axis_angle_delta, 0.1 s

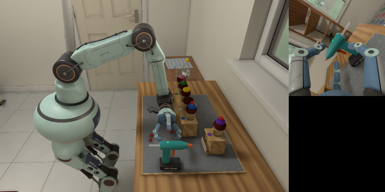R 411 -252 886, -5 -100 -5, -1 5 -100, 67, tips 0 -42 147, 36 21 146, -36 21 146. Base. Camera 305 -843 1487, 1 83 -56, 100 -3 -3

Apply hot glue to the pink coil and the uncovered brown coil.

position: 0.0 -0.3 -0.1; rotation: 0.87 0.28 0.40 0.1; index: 0.0 0.0 0.0; middle: 0.0 0.0 0.0
base: 0.0 0.0 0.0
